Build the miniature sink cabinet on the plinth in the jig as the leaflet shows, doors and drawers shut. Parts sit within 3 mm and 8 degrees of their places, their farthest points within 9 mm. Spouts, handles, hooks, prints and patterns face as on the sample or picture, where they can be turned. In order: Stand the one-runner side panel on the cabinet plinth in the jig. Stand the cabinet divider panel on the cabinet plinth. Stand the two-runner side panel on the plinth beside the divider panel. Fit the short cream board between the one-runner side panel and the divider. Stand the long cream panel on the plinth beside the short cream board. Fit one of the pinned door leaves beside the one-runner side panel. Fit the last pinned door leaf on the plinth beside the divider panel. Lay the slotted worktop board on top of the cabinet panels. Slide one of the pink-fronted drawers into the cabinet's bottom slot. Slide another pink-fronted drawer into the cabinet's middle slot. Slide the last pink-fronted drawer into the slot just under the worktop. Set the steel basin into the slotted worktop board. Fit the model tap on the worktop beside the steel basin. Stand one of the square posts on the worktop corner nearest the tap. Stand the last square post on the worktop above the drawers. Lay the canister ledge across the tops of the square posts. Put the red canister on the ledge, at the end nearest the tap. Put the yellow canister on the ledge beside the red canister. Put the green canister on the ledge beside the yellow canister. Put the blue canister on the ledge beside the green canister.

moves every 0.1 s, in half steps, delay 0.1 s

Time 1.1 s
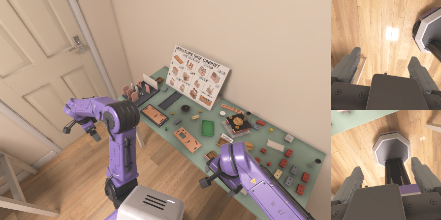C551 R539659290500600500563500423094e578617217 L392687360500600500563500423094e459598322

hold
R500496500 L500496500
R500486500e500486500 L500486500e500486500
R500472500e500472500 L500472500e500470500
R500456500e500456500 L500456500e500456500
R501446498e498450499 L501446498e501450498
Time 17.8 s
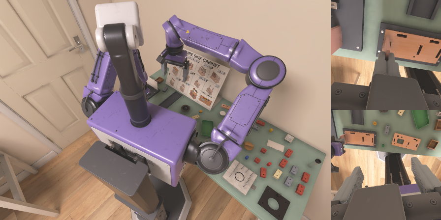C551 R502623396500600500589500455094e567581345 L453699425499600500573501431005e450568390

L500516500
hold
hold
L500506500
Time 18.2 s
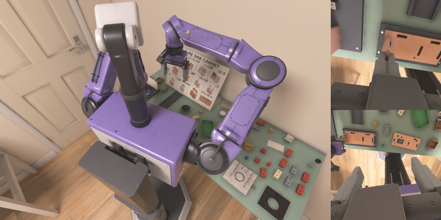C551 R502623396500600500589500455094e567581345 L454700425499600500573501431005e450569391

L500502500498500499510
L497502501498500499509
L499500502
L500498500
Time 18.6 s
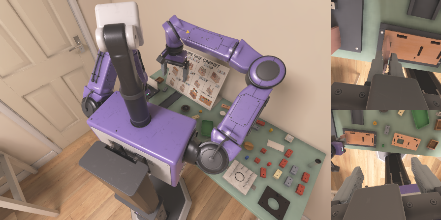C551 R502623396500600500589500455094e567581345 L453701425500600500573500431014e450569391

L501496498
L501486498
L500474500
L499454502
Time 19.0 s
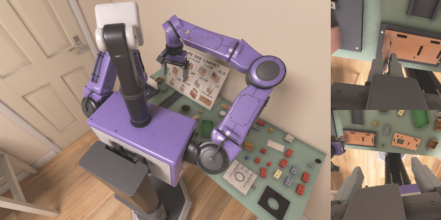C551 R502623396500600500589500455094e567581345 L453700425500600500573500431014e450569391

L494442504
L483444514
L468458528
L448476549500500500500
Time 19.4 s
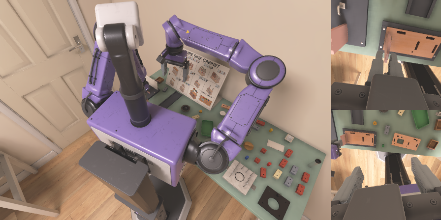C551 R502623396500600500589500455094e567581345 L452691426500600500573500431014e448564383

L429488567e471504537
L417494579e465510550
L414494582e461514553
L415494579e458516551
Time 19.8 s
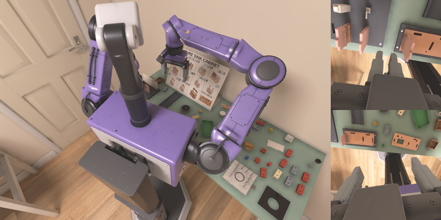C551 R502623396500600500589500455094e567581345 L441687437500600500573500431014e442564388

L420496572502500501504e461518549
L438508558
L456522542
L477532523
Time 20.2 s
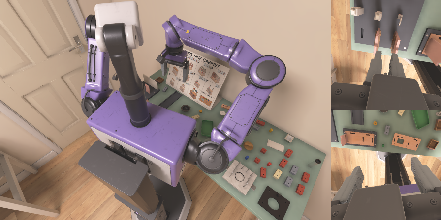C551 R502623396500600500589500455094e567581345 L426687451500600500573500431018e434567398

L491530511
L499520502
hold
hold
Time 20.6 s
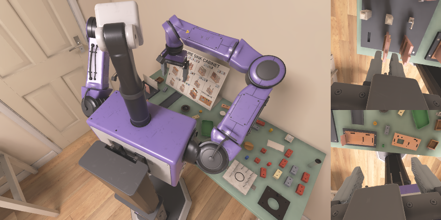C551 R502623396500600500589500455094e567581345 L423692454500600500573500431018e432570403

hold
hold
L499508502
L499516502
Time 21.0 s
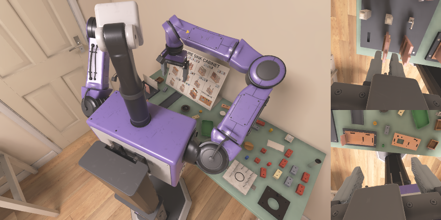C551 R502623396500600500589500455094e567581345 L423692454500600500573500431018e432570403

L500530500
L500538500
L500536500
L498528499
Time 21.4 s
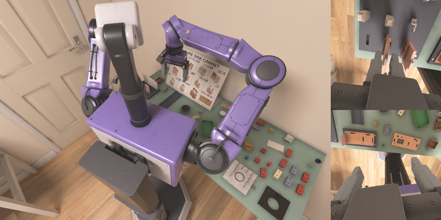C551 R502623396500600500589500455094e567581345 L423698454500600500573500431018e432573406

L500514500
hold
hold
L500500500500500500482
